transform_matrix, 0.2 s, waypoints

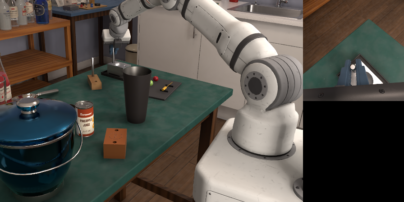R 780 -452 102, 42 -42 -80, -71 -70 -1, 9. Base. Camera -15 798 530, 39 -82 -41, -89 -45 4
matrix: 0.560 -0.712 0.422 0.780 -0.577 -0.702 -0.418 -0.452 0.594 -0.009 -0.804 0.102; gripper: 0.009
base: 0.000 0.000 0.000

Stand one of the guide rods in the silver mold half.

matrix: 0.560 -0.713 0.423 0.781 -0.578 -0.701 -0.417 -0.453 0.594 -0.011 -0.804 0.101; gripper: 0.036
